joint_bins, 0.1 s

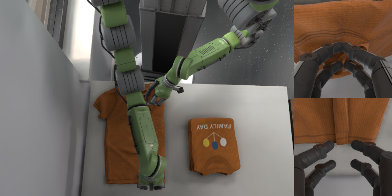R joints -24 30 7 58 147 95 77, 630 28 45, 29 4 -96, -16 99 -1, 26, tips 19 -21 147, 18 21 146, -18 21 147, -18 -21 146. L joints -49 -37 10 127 157 79 33, 284 -30 61, 37 -41 -83, 93 19 33, 0, tips 18 4 147, 18 -6 148, -18 -7 148, -18 9 148. Torso joints 745. Base. Camera 562 1 1203, -24 -4 -97, -17 99 0

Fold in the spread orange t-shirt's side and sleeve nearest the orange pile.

129 126 132 132 125 136 123 106 128 124 128 128 132 128 128 132 128 128 124 128 128 128 128 128 128 128 128 0 128 128 128 128 128 128 128 128 128 128 128 128 128 128 128 128
